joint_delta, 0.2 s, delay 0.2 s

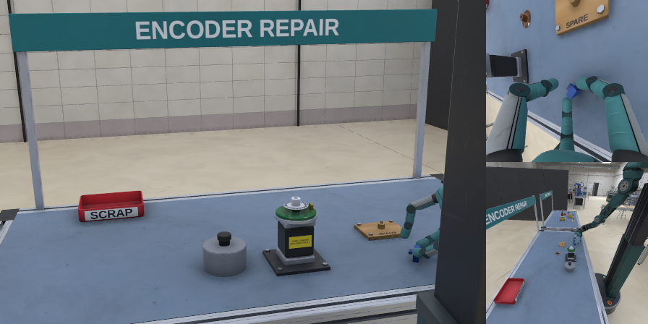R joints 47 24 34 73 -101 57, 433 -95 39, 30 59 -75, -39 -65 -66, 34, tips 0 -25 152, 23 13 152, -22 13 152. Torso joints 845. Base. Camera -553 331 476, 96 -8 -25, -8 -100 -1

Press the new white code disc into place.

R490391770511539689499t500500499i500500500m500500500 B500500500
